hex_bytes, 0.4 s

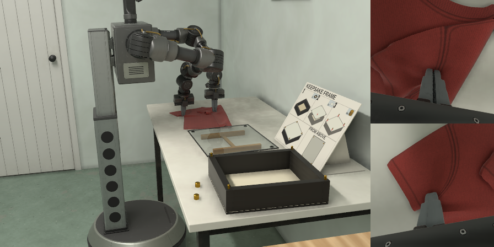R -33 623 2219, -6 94 34, 98 0 18, 0. L 152 622 2276, 0 100 0, 98 0 18, 2. Base. Camera 639, -1 29 96, 100 4 0

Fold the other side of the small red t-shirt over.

800802805800800800F2080088F7FF800800800F20800800800
